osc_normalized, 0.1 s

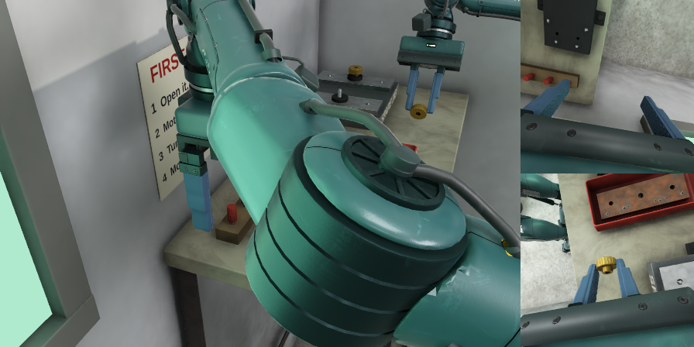R 377 -405 920, 0 49 -87, 100 1 1, 28. L 521 82 1000, 0 0 -100, 0 100 0, 110. Base. Camera 284 493 1317, 37 -76 -53, -91 -41 -3

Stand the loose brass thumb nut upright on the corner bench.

[-0.006, 0.001, -0.047, 0.117, -0.002, -0.003, 0.99, 0.000, 0.000, 0.000, 0.000, 0.000, 0.000, -1.00, 0.000, 0.000, 0.000]
